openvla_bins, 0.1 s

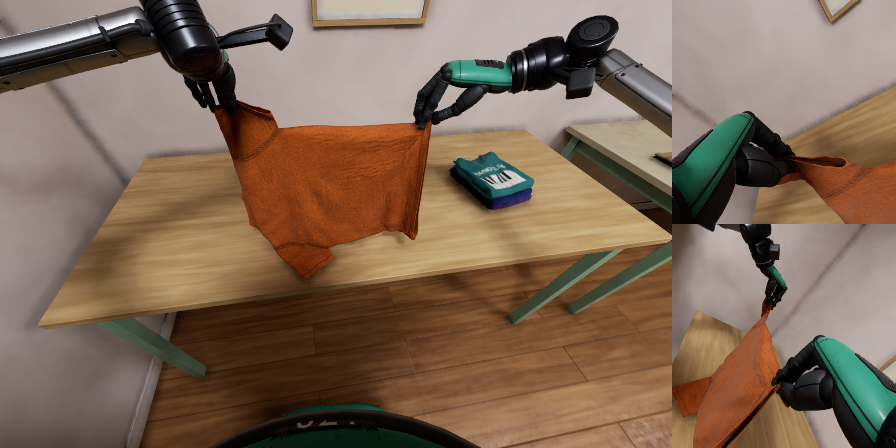R 166 -189 462, -48 50 72, -84 -50 -21, 0, tips 12 46 123, 22 50 126, 4 55 127, -12 47 122, -28 49 109. L -197 -218 461, -12 39 91, 32 89 -33, 0, tips 15 -41 125, 22 -52 126, 5 -50 125, -13 -47 121, -27 -49 109. Base. Camera 601, 0 -68 -74

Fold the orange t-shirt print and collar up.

129 127 139 128 128 129 0 128 128 128 128 128 128 128 128 128 128 128 128 128 128 128 129 127 139 129 128 129 1 128 128 128 128 128 128 128 128 128 128 128 128 128 128 128 128 128 128
